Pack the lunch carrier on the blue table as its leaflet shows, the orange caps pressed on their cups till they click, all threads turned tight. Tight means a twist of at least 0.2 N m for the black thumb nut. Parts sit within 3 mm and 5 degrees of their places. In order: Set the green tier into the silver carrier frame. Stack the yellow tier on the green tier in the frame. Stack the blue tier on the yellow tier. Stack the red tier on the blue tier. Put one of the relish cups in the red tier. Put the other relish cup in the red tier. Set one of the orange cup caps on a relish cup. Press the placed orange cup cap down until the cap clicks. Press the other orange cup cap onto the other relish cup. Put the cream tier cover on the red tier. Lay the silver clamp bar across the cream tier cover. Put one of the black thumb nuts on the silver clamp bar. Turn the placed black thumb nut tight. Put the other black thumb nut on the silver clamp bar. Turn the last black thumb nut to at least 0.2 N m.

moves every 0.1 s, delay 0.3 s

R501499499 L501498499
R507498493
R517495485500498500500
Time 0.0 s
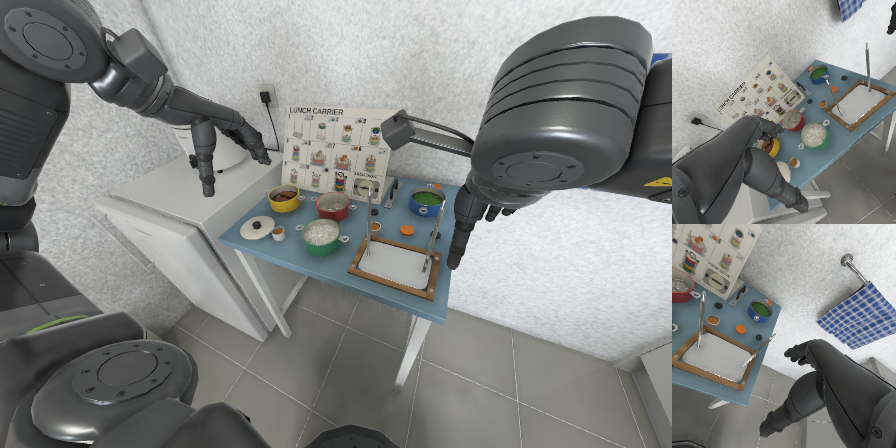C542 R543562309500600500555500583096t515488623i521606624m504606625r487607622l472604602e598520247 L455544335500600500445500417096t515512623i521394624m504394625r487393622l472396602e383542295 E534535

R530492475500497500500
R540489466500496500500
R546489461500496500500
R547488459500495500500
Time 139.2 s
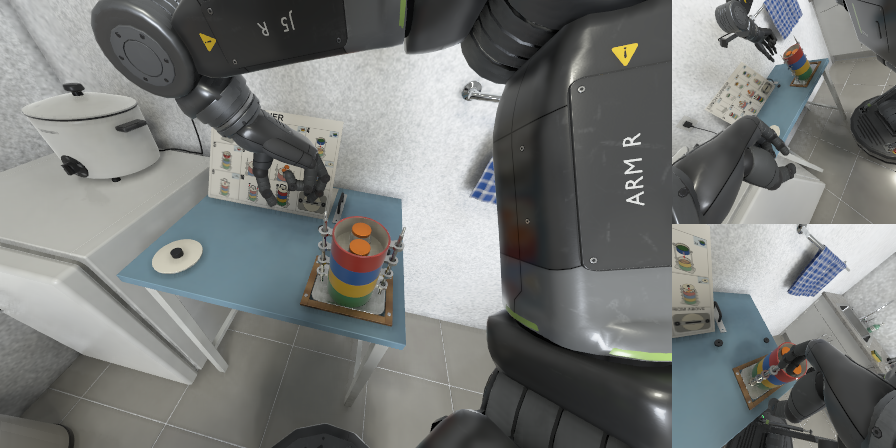C542 R484556327501600500590499543047t515517624i524578625m506578625r490541566l479539559e538491304 L387545253501600500430501428005t515468624i515438626m506457574r490460566l478461559e378539175 E469535

R445527512501468502500
R445527512501469502500
R446526512500469502500e472528508
R446527511500469501500e474533510
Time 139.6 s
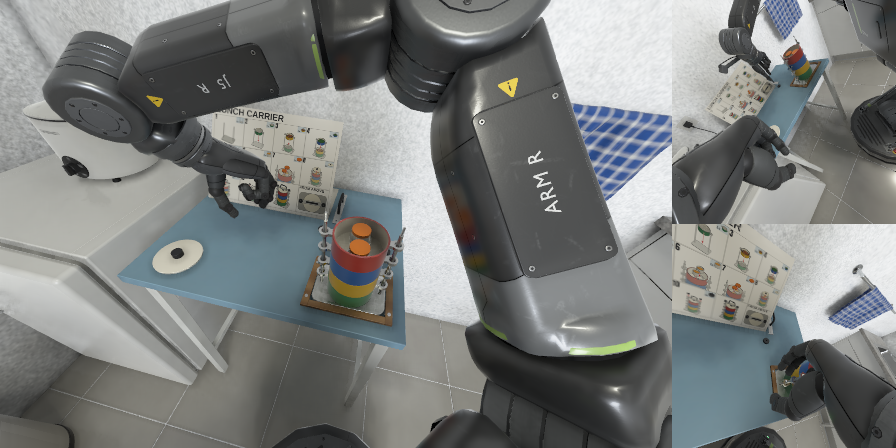C542 R462566331501600499565500576038t516521624i523575625m506575625r490540565l479539559e523499307 L387545253501600500430501428005t515468624i515438626m506457574r490460566l478461559e378539175 E469535

R445527512500468501500e476538512
R445527512501469502500e476545514
R445526512501469502500e477553515
R446528512500469502500e478556511
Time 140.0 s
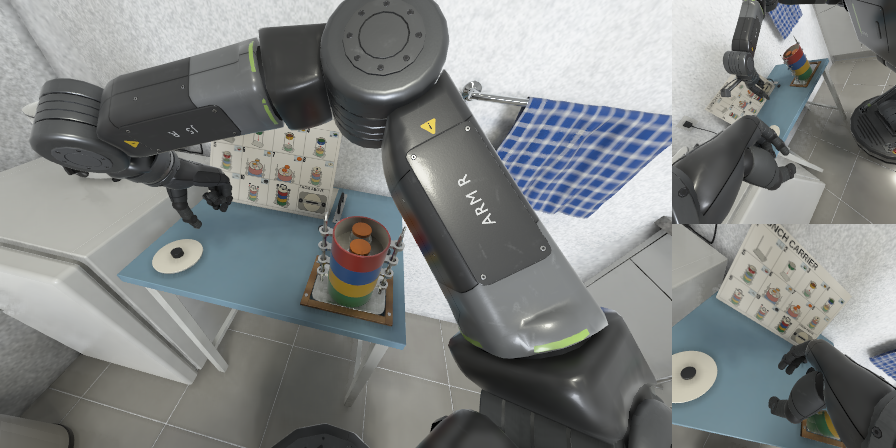C542 R441576336501600499529500596043t515518624i523576625m506577625r490540566l479539559e512509309 L387545253501600500431501428005t515468624i515438626m506457574r490460566l478461559e378539175 E469535

R450531512500471501500e477557505
R456533511501475502500e478554500
R472534507501483502500e484547500
R487530503e493536501 L502498499
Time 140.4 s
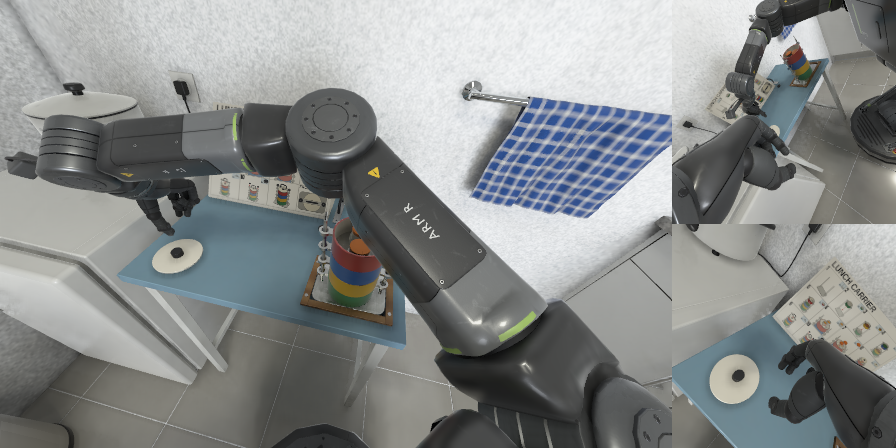C542 R419587340501600499488501599043t515518624i523576625m506577625r490540566l479539559e503527314 L387545253501600500431501428005t515468624i515438626m506457574r490460566l478461559e378539175 E469535

R498518501
R501508500
R501500500500500501500
hold
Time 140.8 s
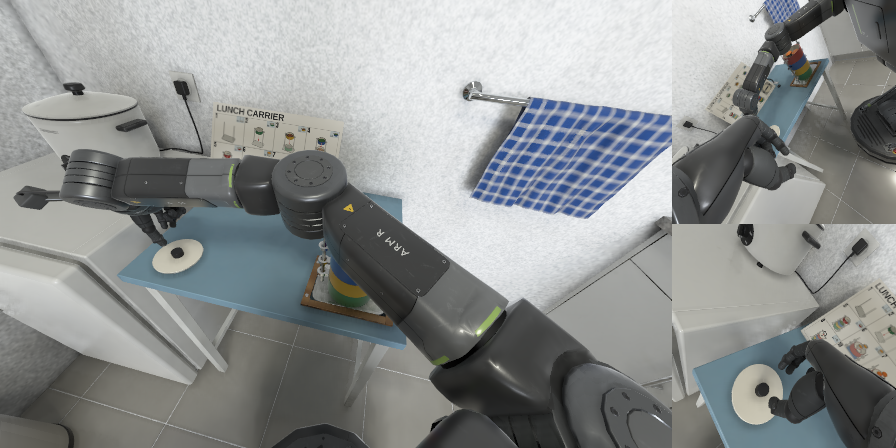C542 R409599342501600500469500595043t515518624i523576625m506577625r490540566l479539559e497545314 L387545253501600500431501428005t515468624i515438626m506457574r490460566l478461559e378539175 E469535

R501499500
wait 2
R502510499e499511500
R502521499e500520501
R502528499e499524500
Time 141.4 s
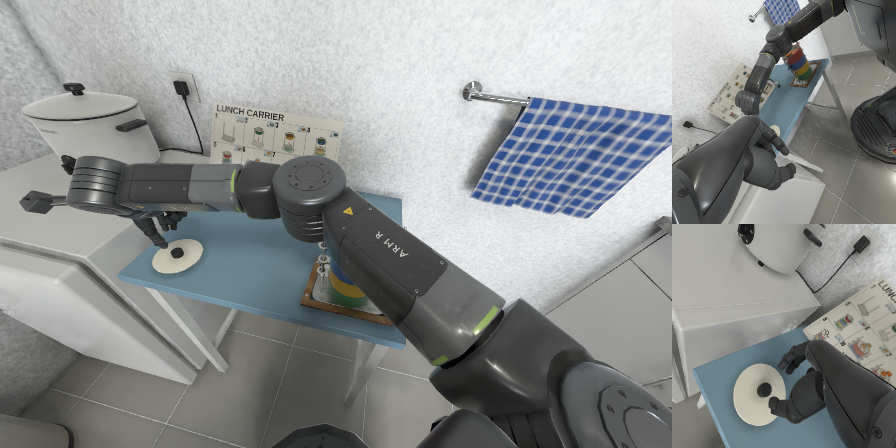C542 R409600343500600500469500595043t515518624i523576625m506577625r490540566l479539559e497547314 L387545253501600500431501428005t515468624i515438626m506457574r490460566l478461559e378539175 E469535

R501526500e499522499
R501520500e499519498
R502516499e499516498
hold
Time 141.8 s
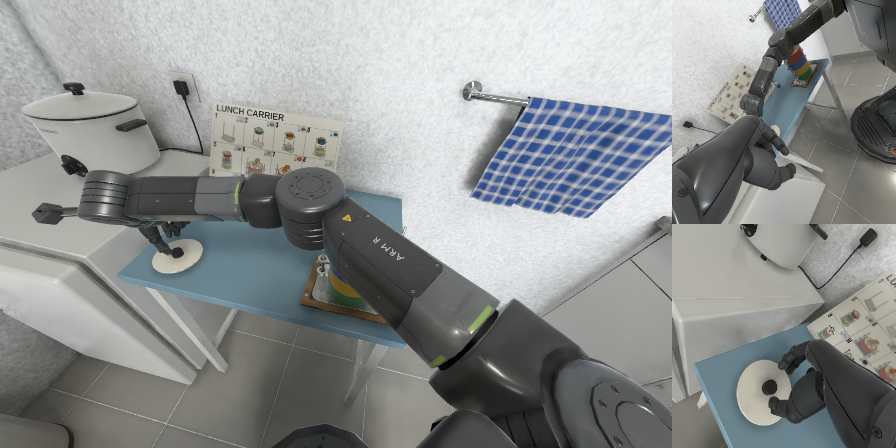C542 R409607342500600500469500595043t515518624i523576625m506577625r490540566l479539559e497553315 L387545253501600500431501428005t515468624i515438626m506457574r490460566l478461559e378539175 E469535

hold
hold
R501500500
hold
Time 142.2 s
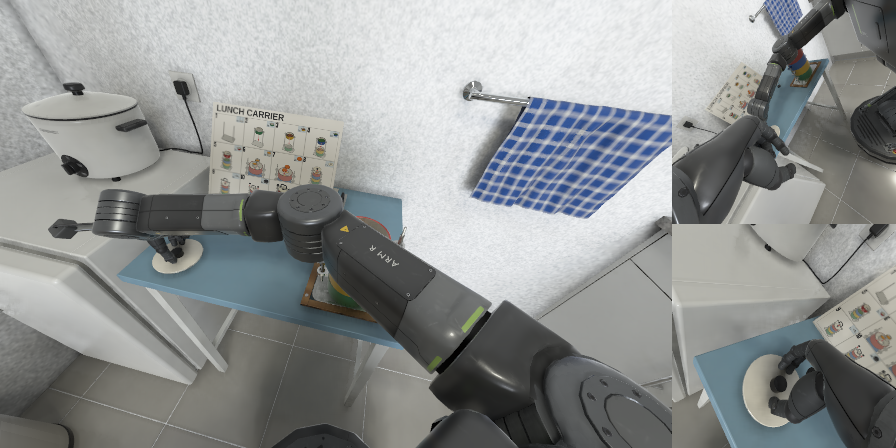C542 R409614342500600500469500595043t515518624i523576625m506577625r490540566l479539559e497559314 L387545253501600500430501428005t515468624i515438626m506457574r490460566l478461559e378539175 E469535

R501499499500499500500
R502498499
hold
hold
Rt500504500i500495500m500496500
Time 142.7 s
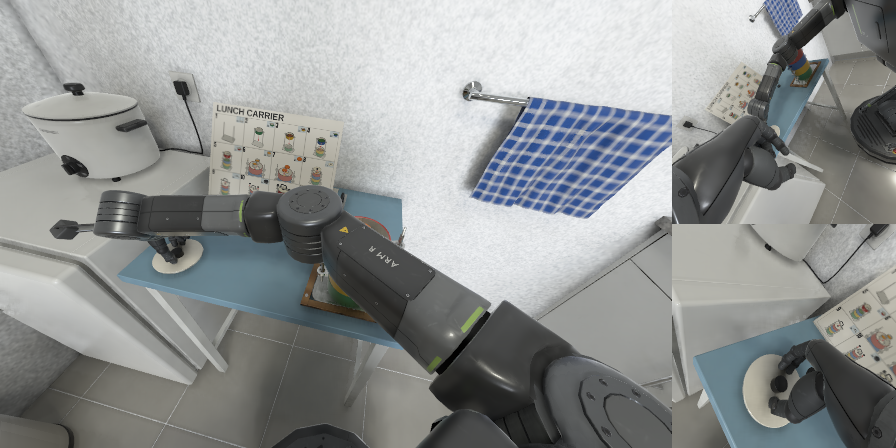C542 R409614342500600500468500595043t515518624i523576625m506577625r490540566l479539559e497559314 L387545253501600500431501428005t515468624i515438626m506457574r490460566l478461559e378539175 E469535

hold
Rt500504500i500495500m500496500
Rt500504500i500495500m500496500
Ri500495500
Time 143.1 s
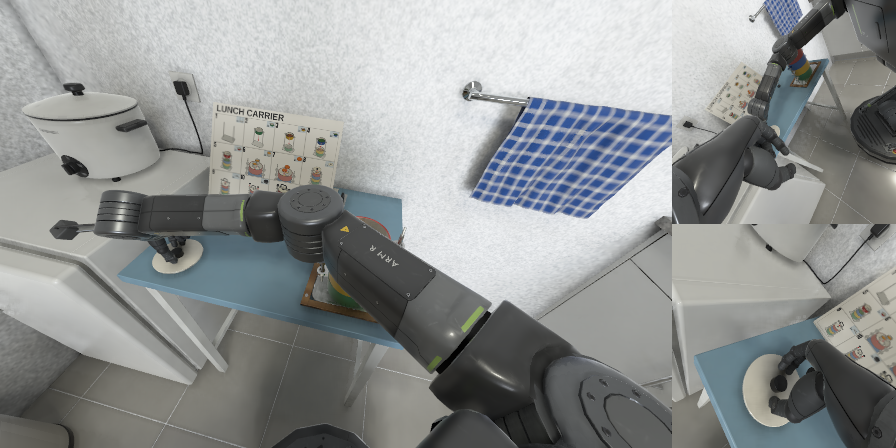C542 R409614342500600500468500595039t515520624i523574625m506575625r490540566l479539559e497559315 L387545253501600500431501428005t515468624i515438626m506457574r490460566l478461559e378539175 E469535

Rt499503500i500495500m500496500
Rt499503500i500495500m500496500
Rt500503500i500495500
Rt500503500i500495500m500496500
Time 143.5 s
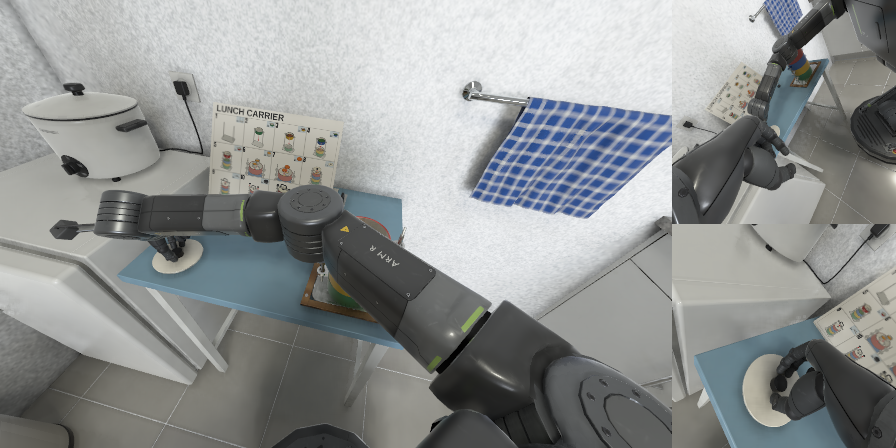C542 R409614342500600500468500595030t516524624i523567625m506570625r490540566l479539559e497559315 L387545253501600500430501428005t515468624i515438626m506457574r490460566l478461559e378539175 E469535

Rt500503501i500495500m500496501
Rt500499501i500500499
Rt500499500i500501499m500496500
Rm500494500
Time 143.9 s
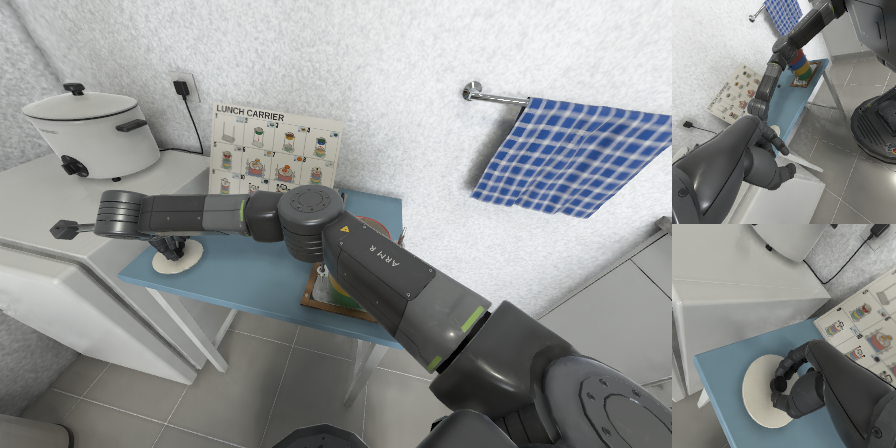C542 R409614342500600500468500595022t515527624i524563626m506565625r490540566l479539559e497559315 L387545253501600500430501428005t515468624i515438626m506457574r490460566l478461559e378539175 E469535

Rt500503499m500499499
Rt501512498i500497500m500498499r500500499l500500499
Rt501518496i499494499m500496497r500500497l501500497
Rt501517495i499493498m500493496
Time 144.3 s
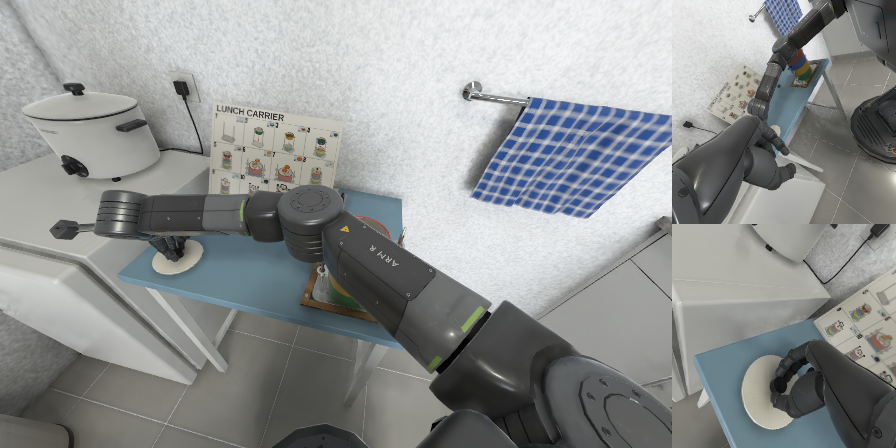C542 R409614342500600500468500595022t515525625i524563625m506561626r490540566l479539559e497559315 L387545253501600500430501428005t515468624i515438626m506457574r490460566l478461559e378539175 E469535

Rt501515496i499492498m500491497r500500497l501501497
Rm500491497r500500497l501500498
Rl500500498
Rr499500497l500500498
hold
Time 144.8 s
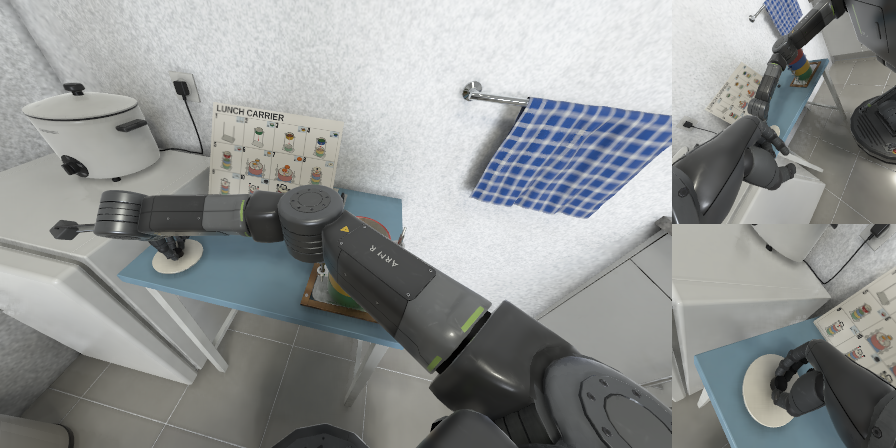C542 R409614342500600500468500595018t515529624i524562625m506563625r491540563l479539556e497559315 L387545253501600500431501428005t515468624i515438626m506457574r490460566l478461559e378539175 E469535

Rr500501497l500501498
R501497500
R501486500
R502472499r499501498l500501498
R506455499
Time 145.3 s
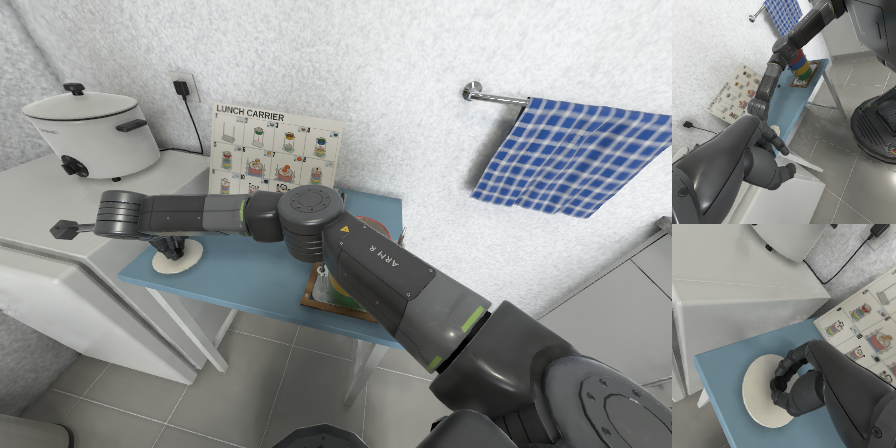C542 R409614342500600500468500595018t515529624i524562625m506562625r490540559l479540554e497559315 L387545253501600500430501428005t515468624i515438626m506457574r490460566l478461559e378539175 E469535

R512446498500498500500t501517495i498493497m499491496
R523446496500495500500t501519495i498492497m499490496r500502499
R535451494500493500500t501521493i498491496m500489495
R547460493500491500500i499490497
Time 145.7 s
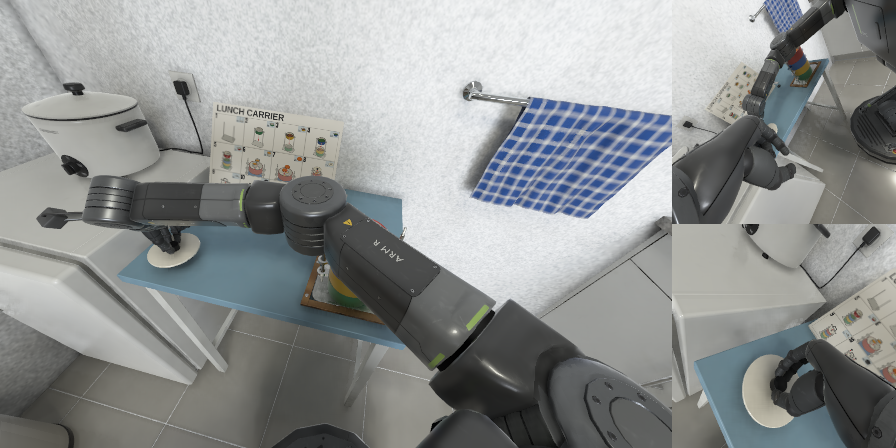C542 R410605342500600500468500595018t515529624i524562625m506562625r490542556l478541551e498554316 L387545253501600500430501428005t515468624i515438626m506457574r490460566l478461559e378539175 E469535

R553467492500490500500
R556472492499489500500t502521493e554491523
R557473491499488499500
R557472491499488499500
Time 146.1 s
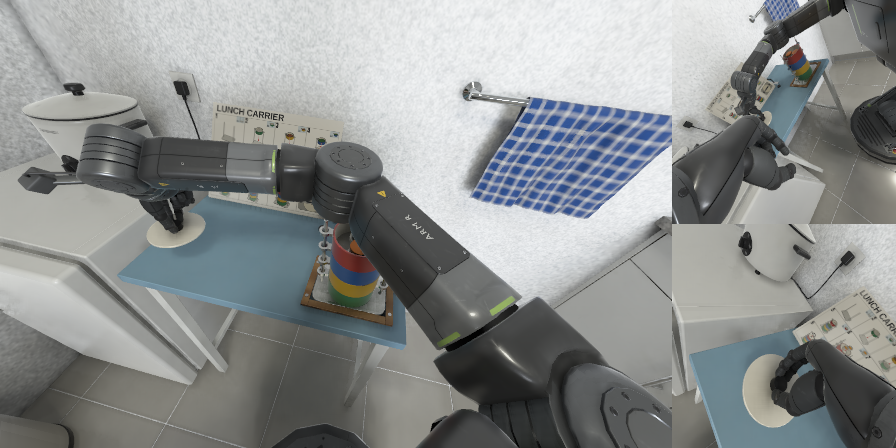C542 R419588341500600501462499592018t515529624i523562625m506562625r490543556l478541551e511543324 L387545253501600500431501428005t515468624i515438626m506457574r490460566l478461559e378539175 E469535

R556473491500489499500
R556473491499489500500
R556473491499489500500
R556473491499488499500
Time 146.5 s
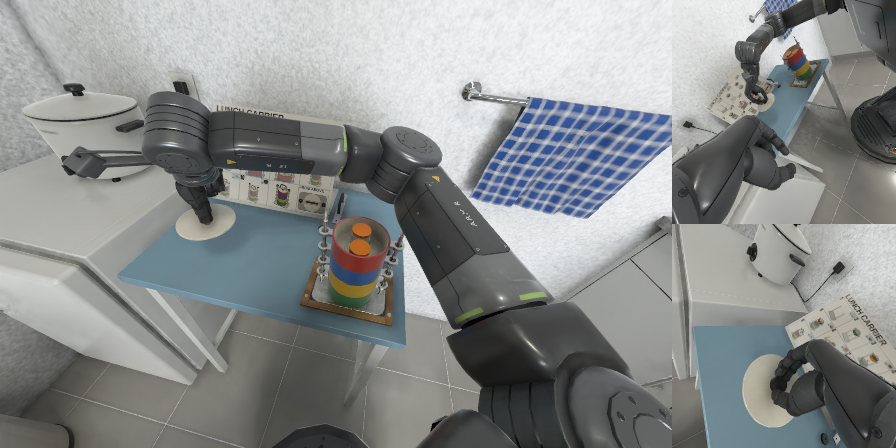C542 R442576337500600500447499585018t515529624i524561625m507562625r490543556l478541551e533540332 L387545253501600500430501428005t515468624i515438626m506457574r490460566l478461559e378539175 E469535

R556473491500488499500
R557473491500488499500
R557473492499489500500
R556473492499489500500
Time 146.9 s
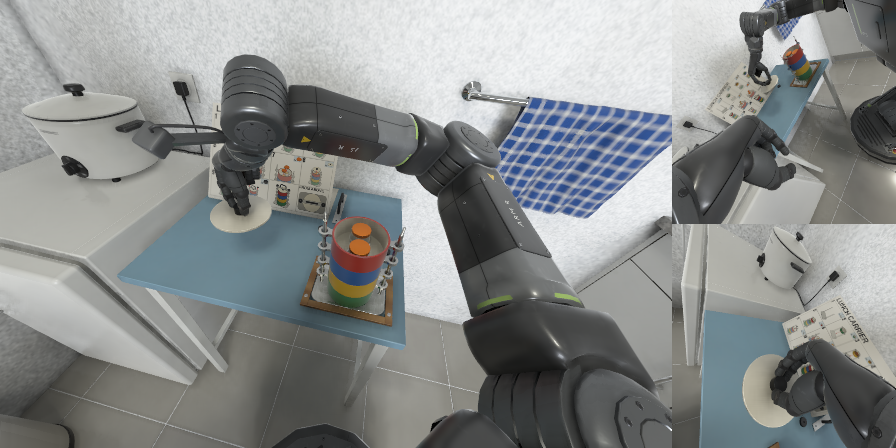C542 R460567334499600500437499577018t515529624i524561625m507562625r490543556l478541551e555537333 L387545253501600500431501428005t515468624i515438626m506457574r490460566l478461559e378539175 E469535

R555473492499489500500
R556473491500488500500
R556474491499488499500
R557483491499488499500
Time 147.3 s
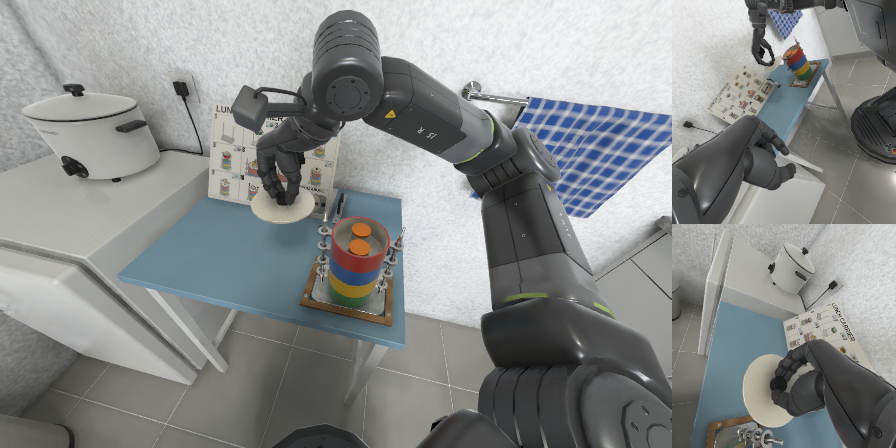C542 R484556331500600500424499565018t515529624i524561625m507562625r490543556l478541551e575538330 L387545253501600500431501428005t515468624i515438626m506457574r490460566l478461559e377539175 E469535

R555496491499489500500
R544519493500491500500
R528537496500494500500
R513541498
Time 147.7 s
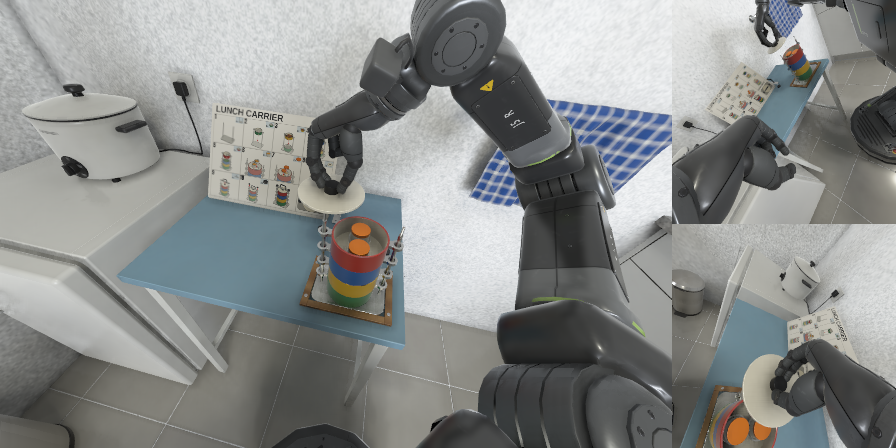C542 R506547328500600500415500553018t515529624i524561625m507562625r490543556l478541551e593540322 L387545253501600500431501428005t515468624i515438626m506457574r490460566l478461559e377539175 E469535

R505534499
R501518500
R500507500
hold
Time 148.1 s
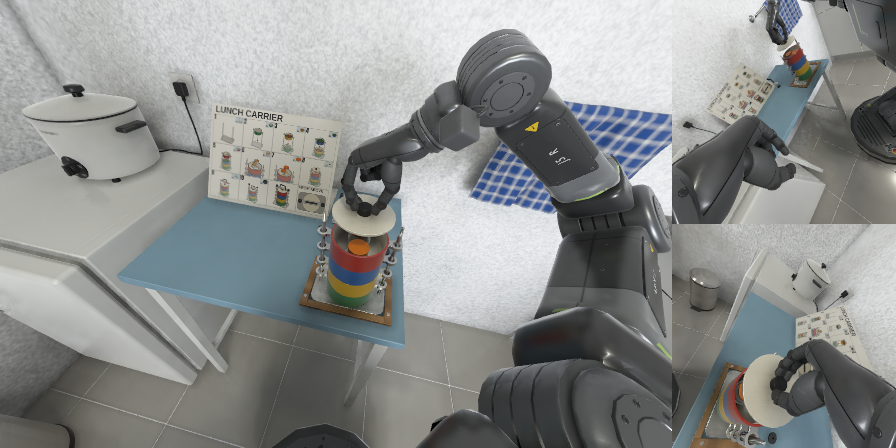C542 R518558326500600500411499545018t515529624i524561625m507562625r490543556l478541551e608548311 L387545253501600500431501428005t515468624i515438626m506457574r490460566l478461559e377539175 E469535

hold
hold
hold
hold
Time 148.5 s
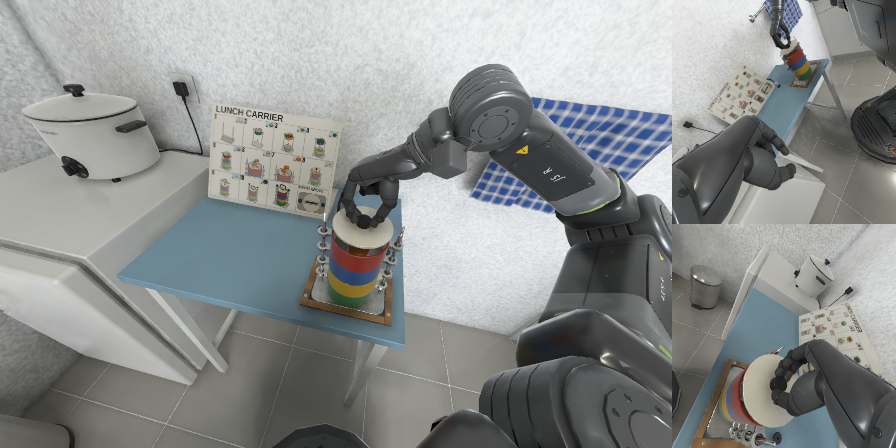C542 R518563326500600500411500545018t515529624i524561625m507562625r490543556l478541551e610550309 L387545253501600500431501428005t515468624i515438626m506457574r490460566l478461559e377539175 E469535

R499499500
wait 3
R501504499
R501509499
R501511500
R501509500
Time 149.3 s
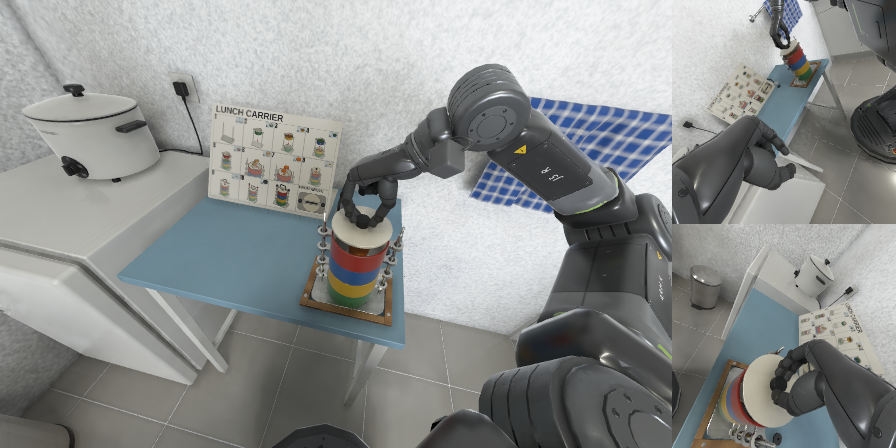C542 R518563326500600500411500545018t515529624i524561625m507562625r490543556l478541551e610549309 L387545253501600500431501428005t515468624i515438626m506457574r490460566l478461559e377539175 E469535

R500508500t503521493i498490496m499488495
R500507499
R500504500
hold
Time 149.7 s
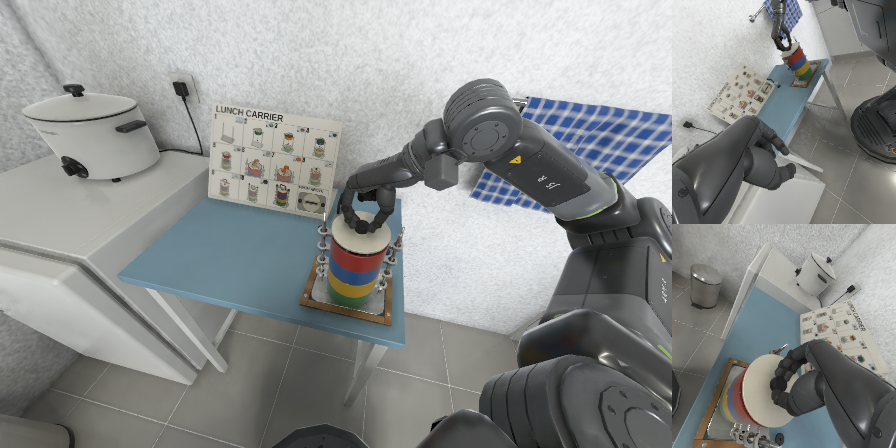C542 R518567326500600500411500545018t515529624i524561625m507562625r490543556l478541551e611550308 L387545253501600500431501428005t515468624i515438626m506457574r490460566l478461559e377539175 E469535

hold
Rt497488500i500504500m501504500
Rt498487500m501504499
Rt498485500i499504500m501504499
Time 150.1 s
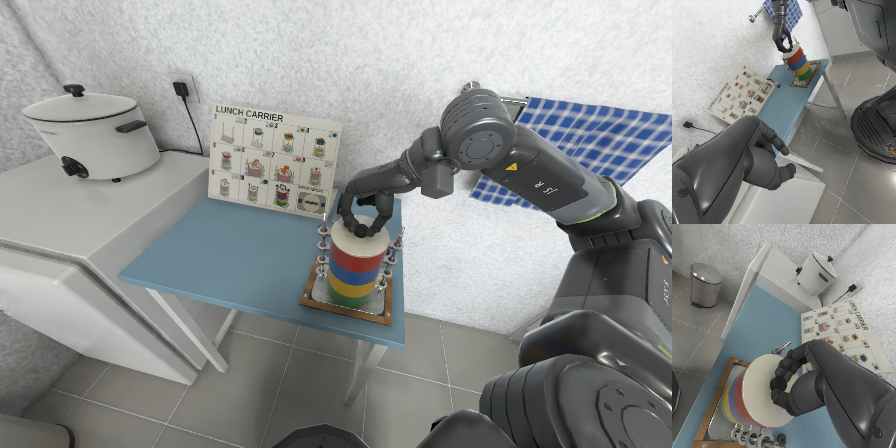C542 R518569326500600500411500545018t516529624i524561625m507562625r490543556l478541551e612551307 L387545253501600500431501428005t515468624i515438626m506457574r490460566l478461559e377539175 E469535

Rt498490499i499504499m500505499
Rt499499499i498506500m498506500
Rt500504500i498508501m498507501
Rm498505501
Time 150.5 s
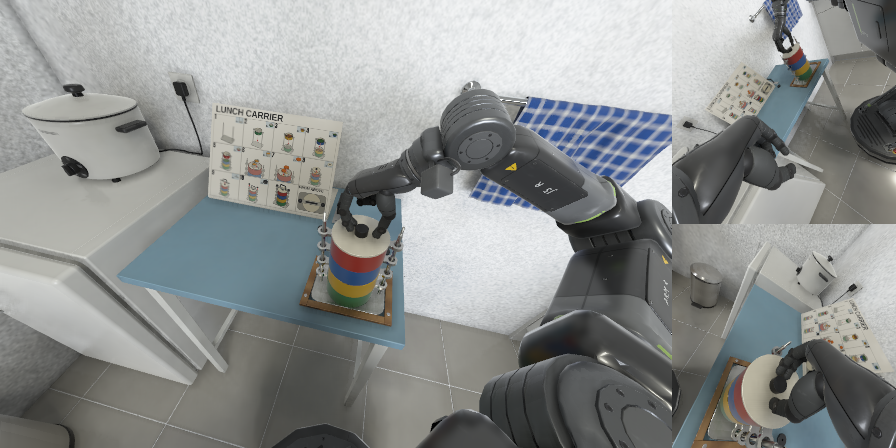C542 R518569326500600500411500545035t514516624i524565625m508566624r490543556l478541551e612551307 L387545253501600500431501428005t515468624i515438626m506457574r490460566l478461559e377539175 E469535

Rm498503501
hold
hold
R501488499
